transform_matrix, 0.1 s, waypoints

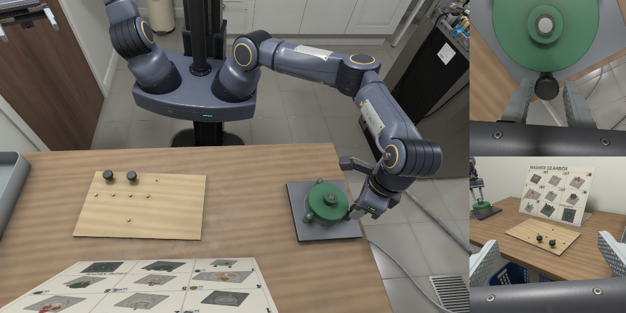R 230 -391 1132, 74 66 -12, 67 -74 4, 110. L 542 498 943, 0 0 -100, -90 43 0, 35. Base. Camera 842 196 1543, -57 -2 -82, -10 99 5
right matrix: 0.060 0.666 0.744 0.230 0.113 -0.745 0.658 -0.391 0.992 0.044 -0.119 1.132; gripper: 0.110
left matrix: -0.426 -0.905 0.000 0.542 -0.905 0.426 -0.003 0.498 0.003 -0.001 -1.000 0.943; gripper: 0.035
base: 0.000 0.000 0.000

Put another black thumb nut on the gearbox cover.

right matrix: 0.059 0.666 0.744 0.230 0.112 -0.745 0.658 -0.392 0.992 0.045 -0.119 1.132
left matrix: -0.416 -0.909 0.000 0.542 -0.909 0.416 0.003 0.498 -0.002 0.001 -1.000 0.949
base: 0.000 0.000 -0.001
